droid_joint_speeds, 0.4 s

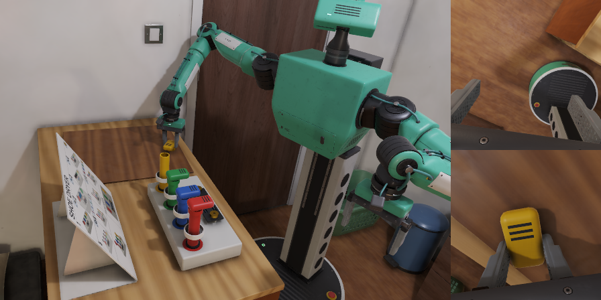R joints 58 103 -94 122 76 -58 -10, 299 -541 36, -2 0 -100, 55 -84 -1, 40. L joints 59 73 -42 121 91 -110 45, 454 397 280, 0 0 -100, 0 -100 0, 110. Torso joints 678. Base. Camera 1187 579 833, -65 -58 -49, -71 70 11

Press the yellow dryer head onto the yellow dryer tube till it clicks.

[0.08, -0.05, 0.28, 0.15, 0.10, -0.34, -0.38, 0.73, 0.00, 0.00, 0.00, 0.00, 0.00, 0.00, 0.00, 0.00, 0.000, 0.000, 0.000, 0.000]
